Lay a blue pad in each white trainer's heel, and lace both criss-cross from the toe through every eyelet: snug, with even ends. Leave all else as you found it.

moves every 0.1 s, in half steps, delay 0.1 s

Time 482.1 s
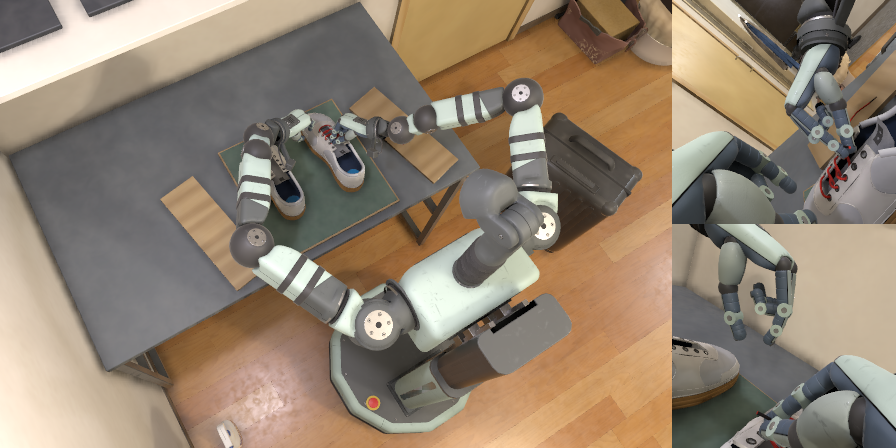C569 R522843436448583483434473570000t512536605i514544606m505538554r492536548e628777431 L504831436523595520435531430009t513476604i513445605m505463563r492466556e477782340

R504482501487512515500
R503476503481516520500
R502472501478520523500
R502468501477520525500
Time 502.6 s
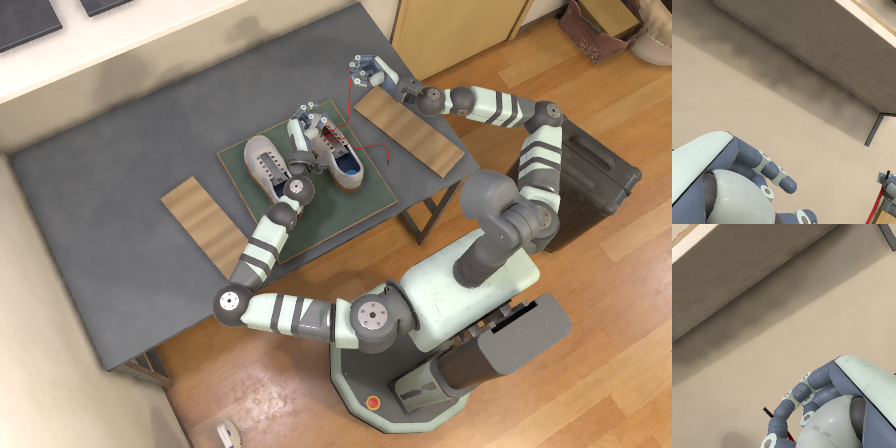C569 R527783447402505483482489598000t514534591i516545591m506538553r491536547e647800431 L512792429564503577574523437009t513476604i513445605m505463563r492466556e467805315

R482450485485516506500 L521478509502484478500e510510542
R490456490492510501500 L520478511502486478500e511510543
R496464492 L521478512501486477500e513508544
R501474493 L523478516501488480500
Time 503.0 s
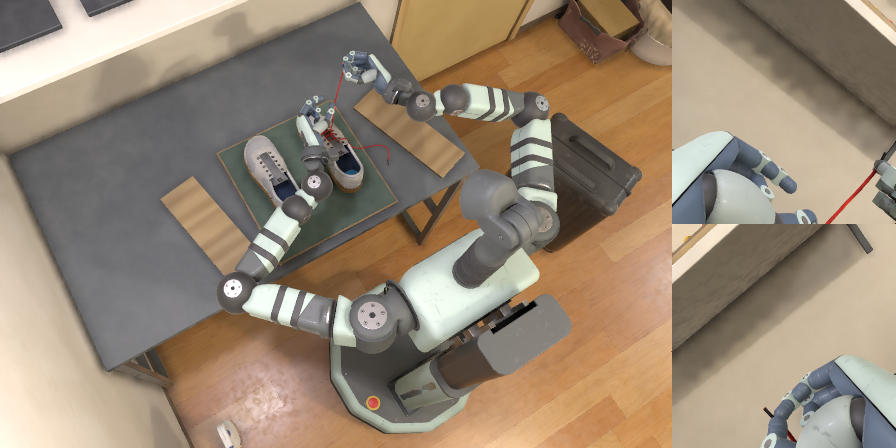C569 R522773445400500494494500600000t514534591i516545591m506538553r491536547e637793433 L515787432555493583583510446009t513476604i513445605m505463563r492466556e469806323

L523480522501490486500
R501498498 L519486524500494490500
R501510498 L515492520
R501512498 L510496510
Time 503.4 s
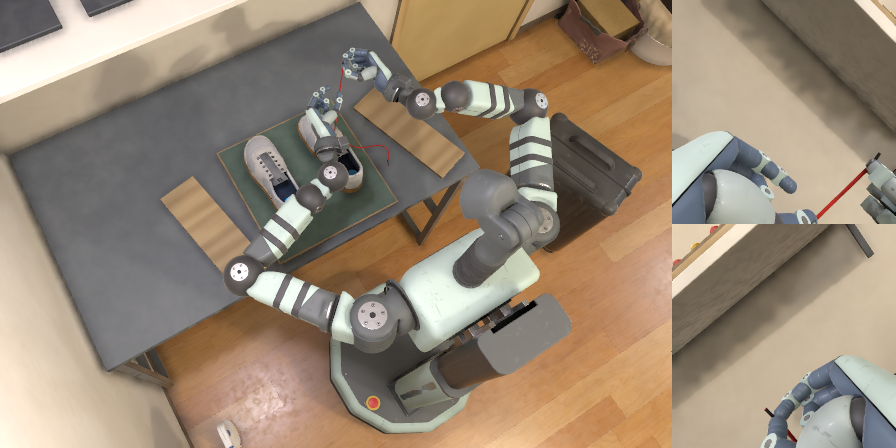C569 R522770444400500495495500600000t514534591i516545592m506538553r491536547e636791433 L519783437548486587588500452009t513476604i513445605m505463563r492466556e472806332

hold
L501498498
hold
hold
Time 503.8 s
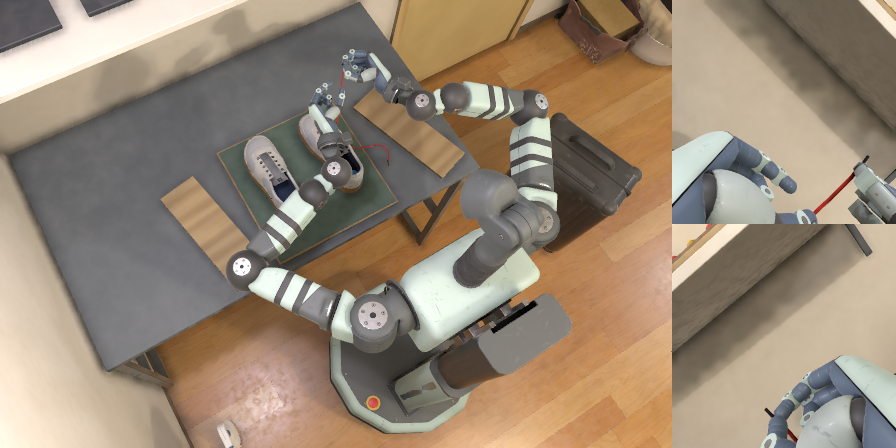C569 R522772444400500495495500600000t514534591i516545592m506538553r491536547e637792433 L520783438548486587588500452009t513476604i513445605m505463563r492466556e473806334

hold
hold
R501498496
hold
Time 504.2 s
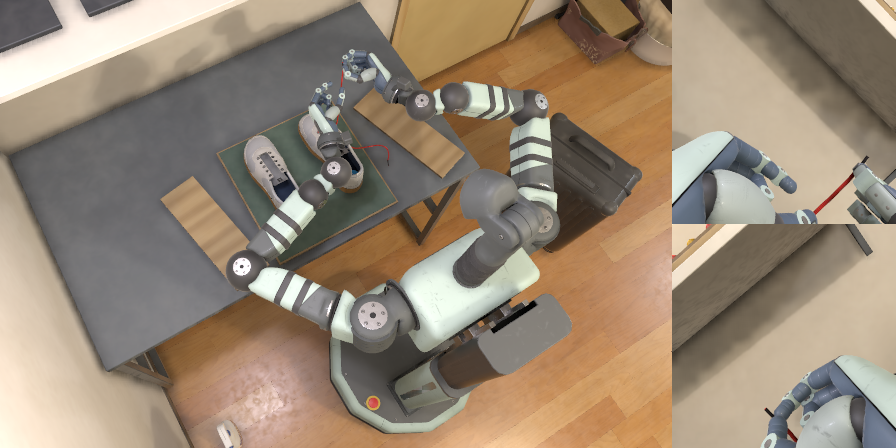C569 R522772444400500495495500600000t514534591i516545592m506538553r491536547e637792433 L520783438548486587588500452009t513476604i513445605m505463563r492466556e473806334

hold
hold
hold
hold
hold
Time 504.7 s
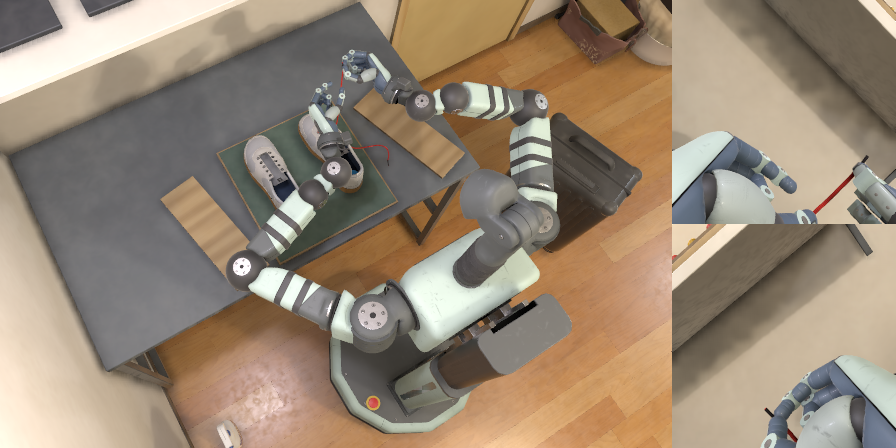C569 R522772444400500495495500600000t514534591i516545592m506538553r491536547e637792433 L520783438548486587588500452009t513476604i513445605m505463563r492466556e473806334

hold
hold
L503498500
L511492509
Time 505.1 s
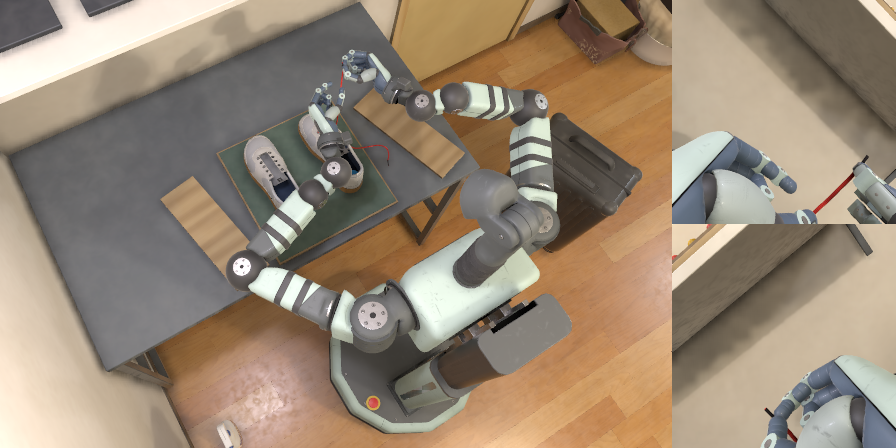C569 R522772444400500495495500600000t514534591i516545592m506538553r491536547e637792433 L520783438548486587588500452009t513476604i513445605m505463563r492466556e473806334

L520486519
L522486526
L521490528
L513496516
